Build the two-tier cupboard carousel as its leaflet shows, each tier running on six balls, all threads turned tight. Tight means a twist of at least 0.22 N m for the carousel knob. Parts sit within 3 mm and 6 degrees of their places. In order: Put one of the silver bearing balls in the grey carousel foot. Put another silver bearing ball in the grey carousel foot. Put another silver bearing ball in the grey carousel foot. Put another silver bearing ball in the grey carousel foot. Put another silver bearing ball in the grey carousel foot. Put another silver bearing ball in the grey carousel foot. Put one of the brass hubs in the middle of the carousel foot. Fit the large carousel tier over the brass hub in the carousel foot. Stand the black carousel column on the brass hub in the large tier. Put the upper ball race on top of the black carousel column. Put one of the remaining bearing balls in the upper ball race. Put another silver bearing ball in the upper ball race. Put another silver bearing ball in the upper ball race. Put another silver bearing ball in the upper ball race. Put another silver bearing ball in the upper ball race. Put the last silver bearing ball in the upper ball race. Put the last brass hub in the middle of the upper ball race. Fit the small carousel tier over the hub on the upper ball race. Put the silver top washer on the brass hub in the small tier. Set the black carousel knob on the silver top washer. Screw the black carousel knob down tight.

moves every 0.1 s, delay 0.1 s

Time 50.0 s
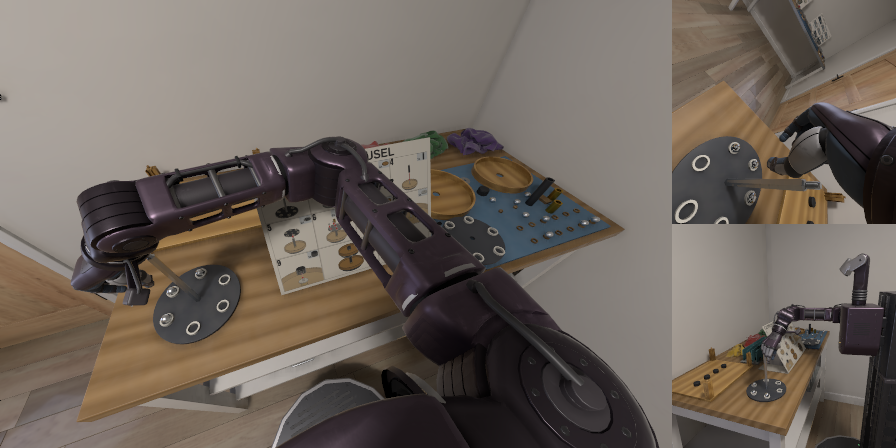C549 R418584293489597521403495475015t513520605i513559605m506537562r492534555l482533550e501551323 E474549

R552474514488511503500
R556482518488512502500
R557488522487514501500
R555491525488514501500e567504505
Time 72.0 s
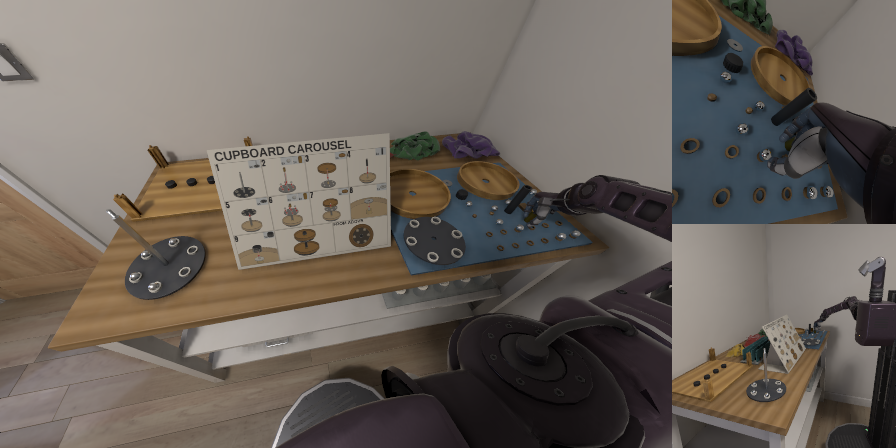C549 R637615358500600500527500596015t513520604i513558605m505537562r492534555l481534549e608546278 E474549

hold
hold
R498507501
R497515501
R498519501
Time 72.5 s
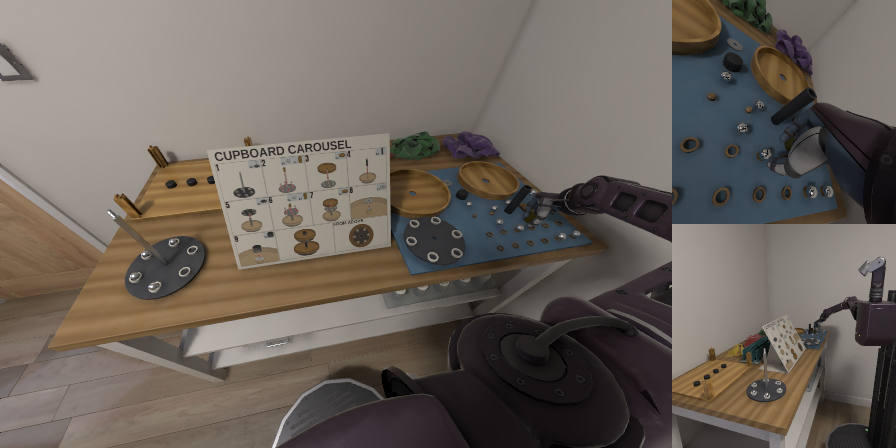C549 R637616358500600500527500596015t513520604i513558605m505537562r492534555l481534549e608547278 E474549

R499517500500500500500t500505500i500495500l501499501
R498512500
R498506499i500494500
Rt500504500i501494500
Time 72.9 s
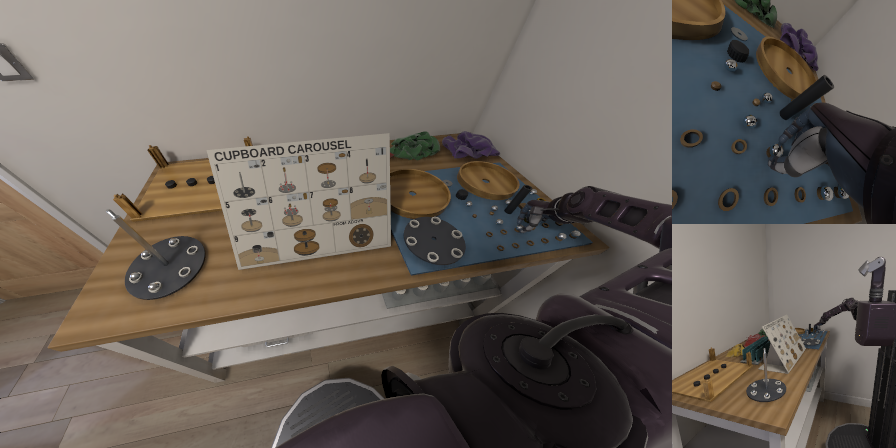C549 R637623358500600500527500596010t513523604i513555606m505537562r492534555l482533550e607549281 E474549

Rt500499500i501494500
Rt500503499i500496499
Rt501508498i501492497m500500498r500500498l500500498
Rt501512497i501490496m500500497
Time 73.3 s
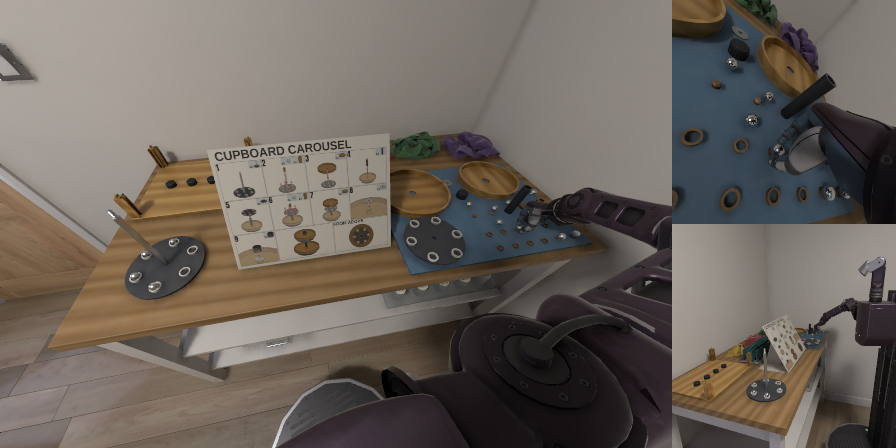C549 R637624358500600500527500596009t513524605i513553606m505537562r492534555l482533550e607550281 E474549

Rt501511497r500500497l501500498
Rt501511497i502489497m500500497l501500498
R496494499500499500500m500500497r500500498
R491485498500498501500r500500498l500500498
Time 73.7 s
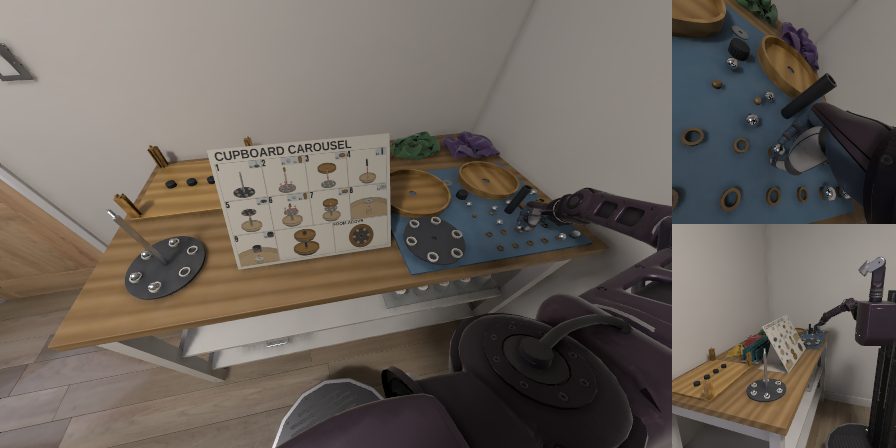C549 R636624358500600500527500596007t513525604i513552605m505537559r492534553l483533548e607550281 E474549

R479477495500495502500m500500497r500500498l500500498
R464475492500490504500
R452477490501486505500i501489496m500500498r500500498l500500498
R446481489501483506500m500500498r500500498
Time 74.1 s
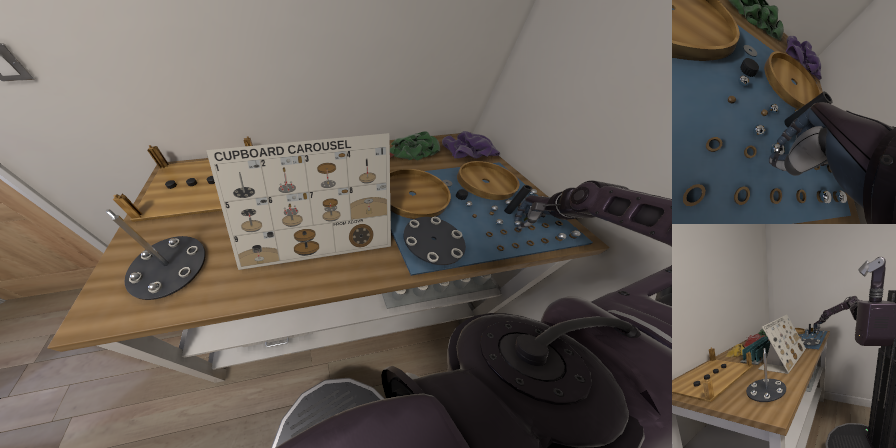C549 R629617356497600500519501598007t513525604i514552606m506537556r492534551l482533546e608545275 E474549

R443484489501482506500
R441486489501482506500
R440487488501482506500m500501498r500501499l500501499
R440488488501483506500
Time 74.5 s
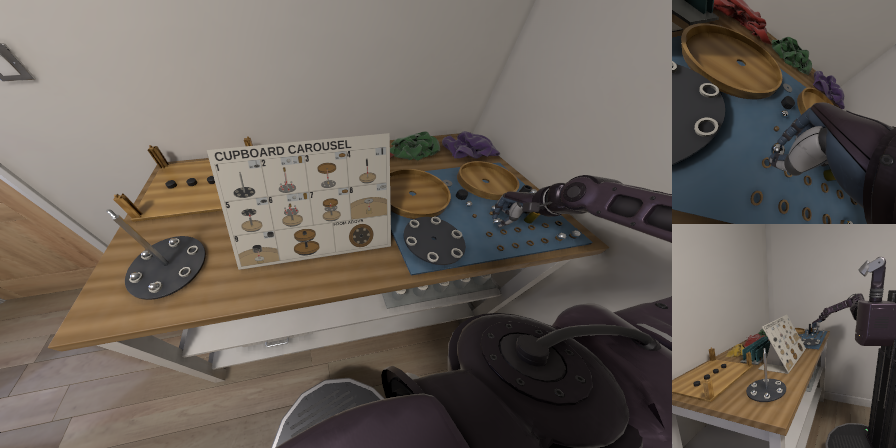C549 R604609351489599500493499600007t513525604i513552605m506537554r492534549l482533544e610540266 E474549

R440490489501483507500
R440491490501482507500
R440492491501482506500r500501499l500501499
R439493491501482506500
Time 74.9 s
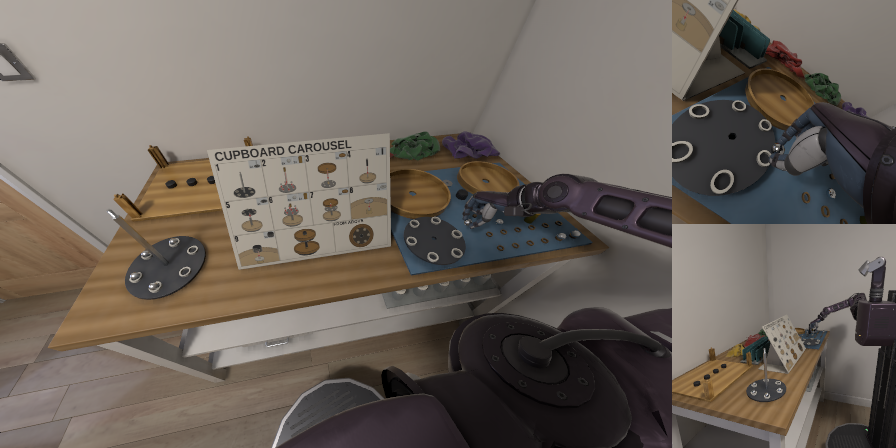C549 R581605347482598498470496595007t513525604i513552605m506538552r492535548l482534543e610540265 E474549

R439494491501483506500
R439494491501483506500
R439495491502483505500
R439495491502484504500
